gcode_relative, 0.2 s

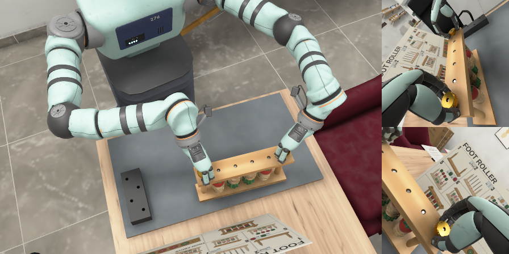R 630 -43 167, -1 1 -100, 100 -2 -1, 25, tips 11 20 104, 18 58 105, 3 58 105. L 679 182 166, -1 0 -100, -37 93 0, 26, tips 13 -21 105, 18 -60 106, 3 -58 105. Camera 990 -202 1077, -47 18 -86, 44 90 -5

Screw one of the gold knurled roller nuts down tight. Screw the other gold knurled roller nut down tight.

T1 G91 G1 X-0.1 Y-0.2 Z0.6 A-0.3 B-0.2 C23.7 S30.2
T1 M100 (thumb) 0.1 -2.3 0.1
T1 M100 (index) 0.0 1.3 0.2
T1 M100 (middle) -0.1 2.5 -0.1
T2 G91 G1 X-0.9 Y-0.6 Z1.0 A0.1 B-0.2 C23.6 S29.9
T2 M100 (thumb) 0.3 2.7 -0.8
T2 M100 (index) 0.0 -2.1 -1.0
T2 M100 (middle) 0.0 -1.4 0.0
